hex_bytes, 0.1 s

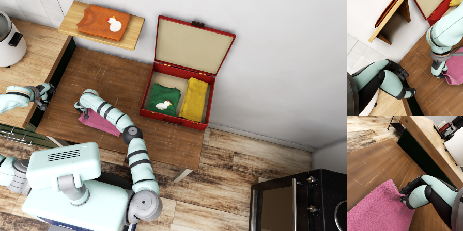R -345 1203 501, 15 99 -5, -94 16 31, 0, tips 11 38 101, 19 46 104, 3 47 105. L -444 993 481, 0 100 1, -23 1 -97, 32, tips 13 -17 104, 18 -62 105, 3 -61 105. Base. Camera 2036, 11 92 38, 99 -12 0

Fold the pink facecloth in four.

8017D97B57DC7FE800FF78008008007F37F48038008008008048047FD8008008009A7800800800800800800800800800800800800
